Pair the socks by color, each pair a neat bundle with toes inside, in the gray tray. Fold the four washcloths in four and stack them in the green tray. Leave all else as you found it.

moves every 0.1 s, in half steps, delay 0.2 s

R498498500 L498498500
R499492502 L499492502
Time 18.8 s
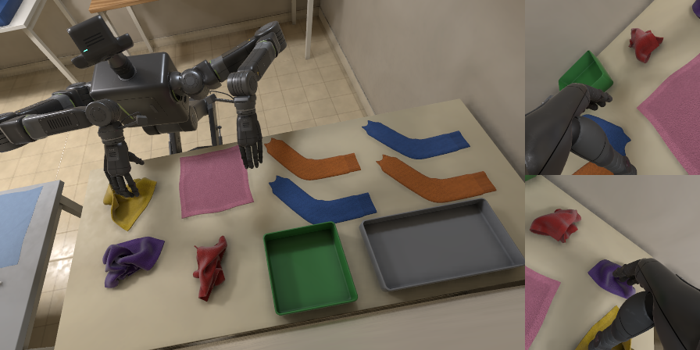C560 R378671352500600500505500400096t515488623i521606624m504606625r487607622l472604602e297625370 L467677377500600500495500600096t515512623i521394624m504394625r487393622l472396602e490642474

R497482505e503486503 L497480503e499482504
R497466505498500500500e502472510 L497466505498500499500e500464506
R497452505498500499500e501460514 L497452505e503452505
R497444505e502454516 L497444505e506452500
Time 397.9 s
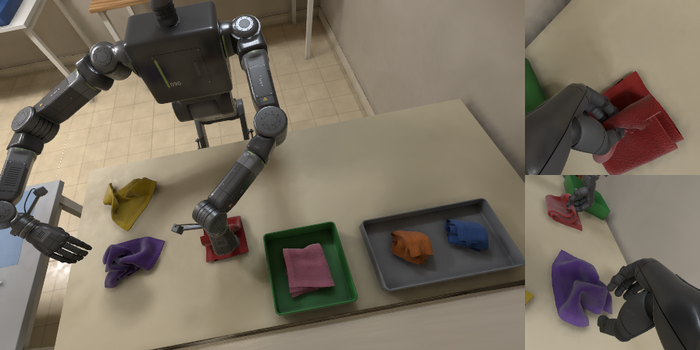C560 R331692303523597489587474459039t515520624i521574625m504574625r488575621l472577609e296643392 L442712313489585551483448584004t519461623i524441625m503443625r488448622l472446609e489642373

hold
L502498501
hold
hold
hold
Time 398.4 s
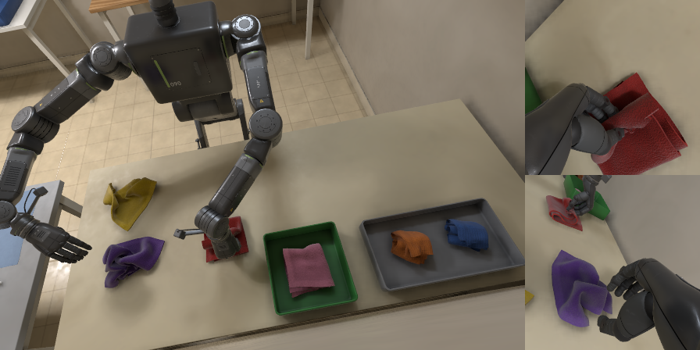C560 R331692303523597489587474459039t515520624i521574625m504574625r488575621l472577609e296643392 L442715312489585552484447583004t519461623i524441625m503443625r488448622l472446609e486644373

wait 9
Lt500476488i496515494m501506497r500498500l500498500
Lt498493496i497503498m501497499r500491500l498491501
L502496500t497511501i498492500m500489501r500484501l500485500
Lt498516501i500488500m500487501r500488500l501485500
Lt498518501i500488500m500489501r500491500
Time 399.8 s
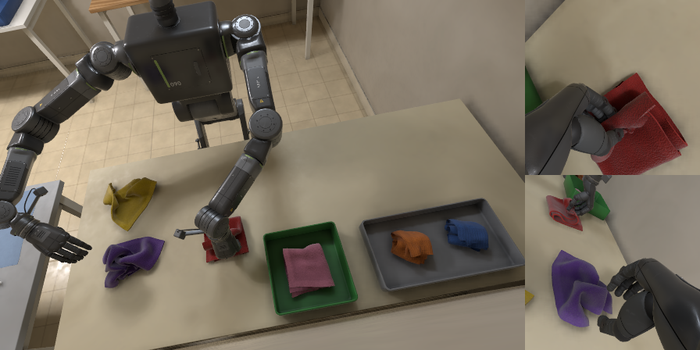C560 R331692303523597489587474459039t515520624i521574625m504574625r488575621l472577609e296643392 L442715311489585552484447583007t517462623i521440625m504440624r488442622l471440610e486644373

L502496501t499510500i500494500m500495500r500494499l501495499
L502494500498500499500t500503500i500499500m500499500r500496500
L501494498t500499500
L501494498m500501500l500499500
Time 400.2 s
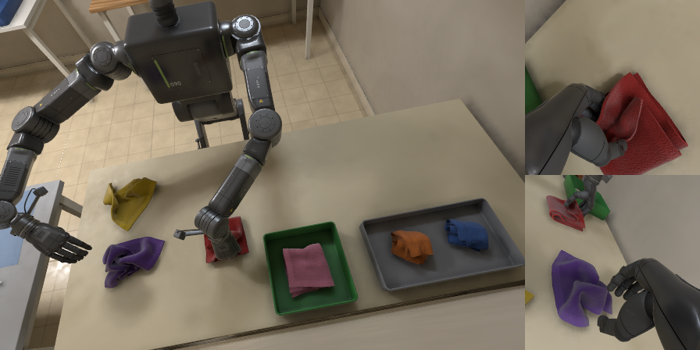C560 R331692303523597489587474459039t515520624i521574625m504574625r488575621l472577609e296643392 L442715311489585552484447583036t515479624i521428625m504428625r488430621l473428609e485644373

L501494498
L503494497496498499500
L503494495494498500500
L506494490491500498500
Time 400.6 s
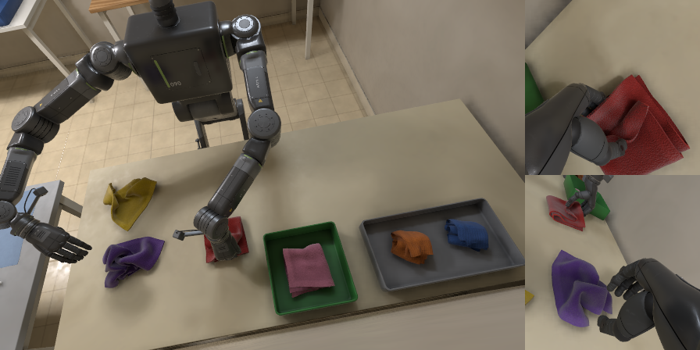C560 R331692303523597489587474459039t515520624i521574625m504574625r488575621l472577609e296643392 L443714310490585551483448584034t515478624i521429625m504429625r488428622l473427609e485644372

L506492484487500497500
L507492478485500498500
L506492474483500498500
L506492474483500496500e497488497
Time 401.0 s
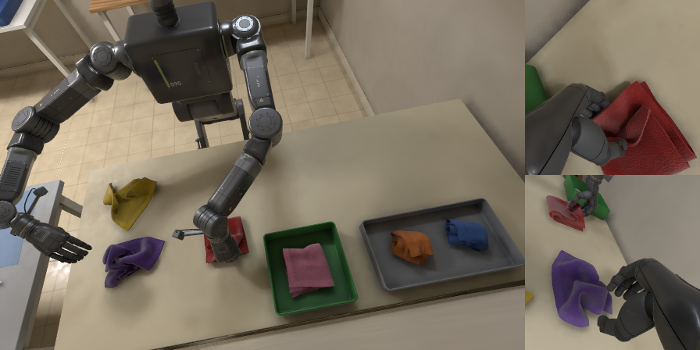C560 R331692303523597489587474459039t515520624i521574625m504574625r488575621l472577609e296643392 L443713307491588546482453587034t515478624i521429625m504429625r488428622l473427609e486643372

L506490476483500496500
L508486473481500497500
L508488473481500497500
L507486478481500497500
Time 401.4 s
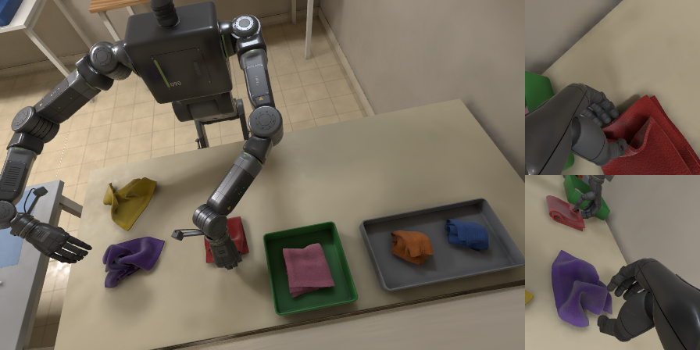C560 R331692303523597489587474459039t515520624i521574625m504574625r488575621l472577609e296643392 L444712301493594534481465592034t515478624i521429625m504429625r488428622l473427609e486641372

L504482484481500497500t500503500i500497500m500496500r500496500l500496500
L502472493478500495500t500504500i500496500
L502464501476500496500
L501452506476500496500
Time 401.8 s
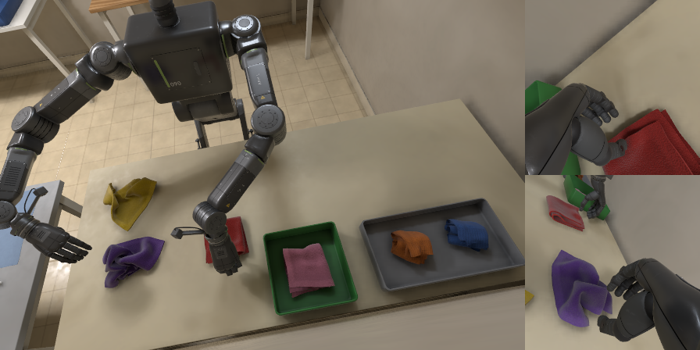C560 R331692303523597489587474459039t515520624i521574625m504574625r488575621l472577609e296643392 L445709296496598521480479596037t515479624i521427625m504427625r488426622l473424609e488640372

L502448508479500497500
L501448506481500497500
L501460506485500498500e516476500
L500476502
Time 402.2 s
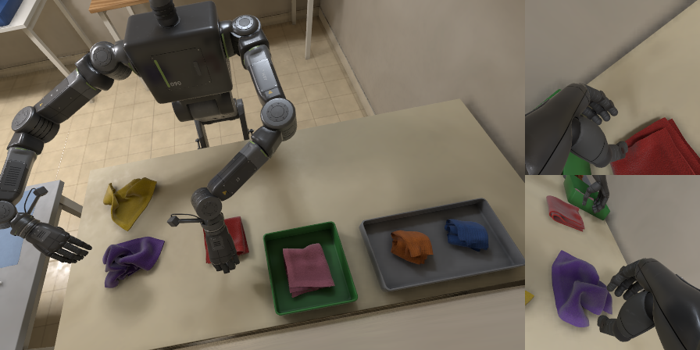C560 R331692303523597489587474459039t515520624i521574625m504574625r488575621l472577609e296643392 L445702296498600507480493598042t515481624i521425625m504425625r488425622l473423609e496636373

hold
hold
hold
L499498519498500499500t500503500i500498500m500497500r500497500l500497500
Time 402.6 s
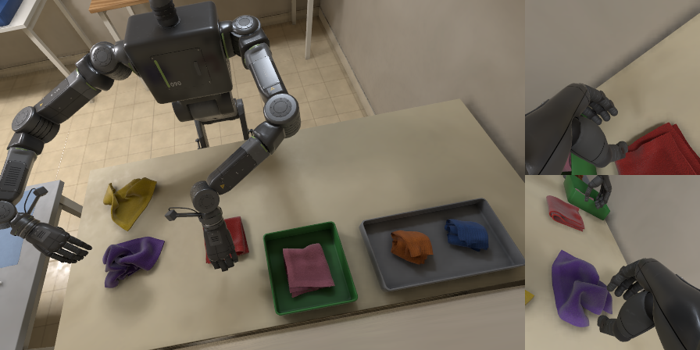C560 R331692303523597489587474459039t515520624i521574625m504574625r488575621l472577609e296643392 L445696296500600500480500598042t515481624i521425625m504425625r488425622l473423609e498633373

L497500536496500499500
L495502553494502500500i500498500
L493504562493502498500
L490504566491502498500
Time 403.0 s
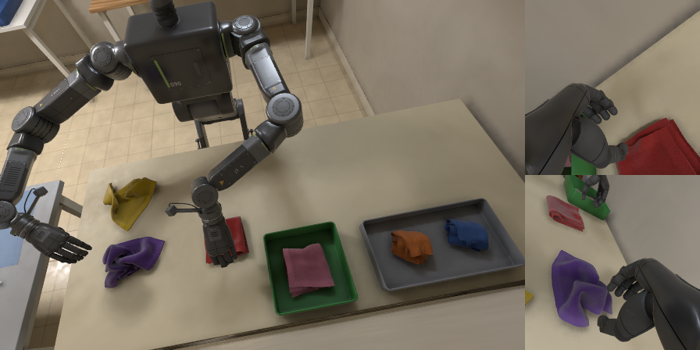C560 R331692303523597489587474459039t515520624i521574625m504574625r488575621l472577609e296643392 L445697298500600499480501598046t515483624i521423625m504423625r488422622l473420609e500633374

L490504568491502498500e521504509
L490506566491502498500e516506508
L491508562491500498500e512506507
L493514553491500498500
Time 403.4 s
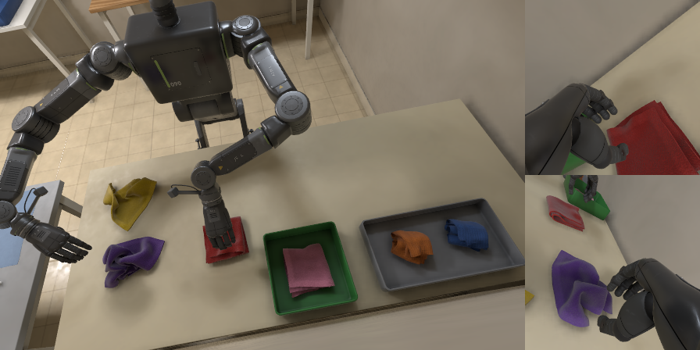C560 R331692303523597489587474459039t515520624i521574625m504574625r488575621l472577609e296643392 L443698312502600492481508598047t515484624i521422625m504422625r488422622l473420609e506634377

L495518545
L494526541496500499500
L495532536494500500500
L497536530
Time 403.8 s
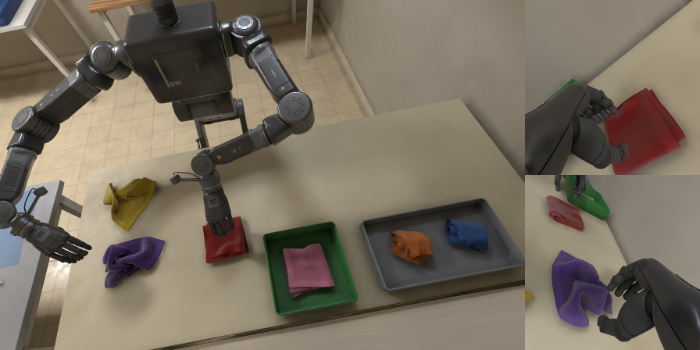C560 R331692303523597489587474459039t515520624i521574625m504574625r488575621l472577609e296643392 L441701322503599487482513597047t515484624i521422625m504422625r488422622l473420609e508636378

L499534519496502499500
L498530509e494514500
L499528504e491512498
L502524501e492512500
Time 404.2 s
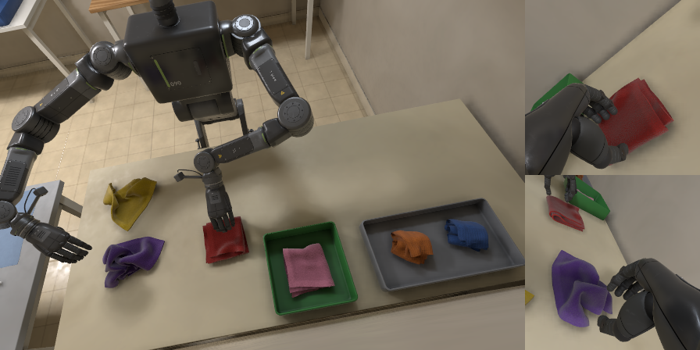C560 R331692303523597489587474459039t515520624i521574625m504574625r488575621l472577609e296643392 L440708327503599483482517597047t515484624i521422625m504422625r488422622l473420609e508642379

L502524501e494514501
L502518501e494512501
L500514502e494510500
L500506502e496504499
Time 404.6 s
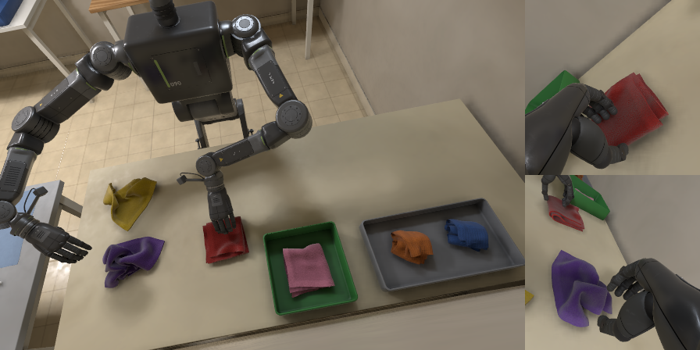C560 R331692303523597489587474459039t515520624i521574625m504574625r488575621l472577609e296643392 L440714327504599483482517597047t515484624i521422625m504422625r488422622l473420609e507644379

L500502502
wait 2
L502498501
L502500501
L502504501
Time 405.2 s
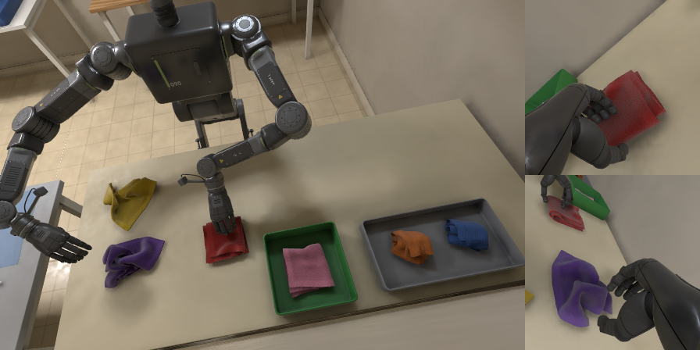C560 R331692303523597489587474459039t515520624i521574625m504574625r488575621l472577609e296643392 L440715327504599483482517597047t515484624i521422625m504422625r488422622l473420609e506645379

L502504501
L500504500
L502504500
L502504501
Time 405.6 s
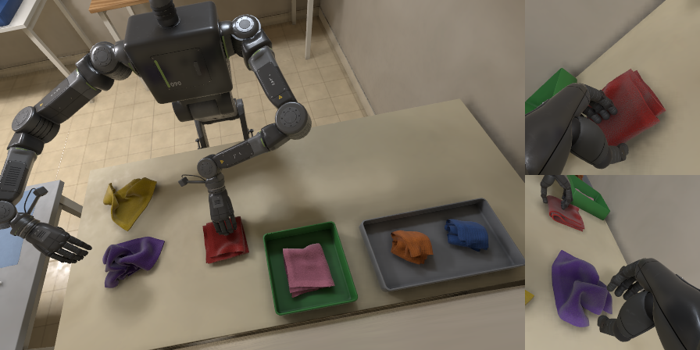C560 R331692303523597489587474459039t515520624i521574625m504574625r488575621l472577609e296643392 L440716327504599483482517597047t515484624i521422625m504422625r488422622l473420609e506646379

L502504501
L502504501
L502506501
L502506500t500497500i500501500m500501500r500505500l500505500
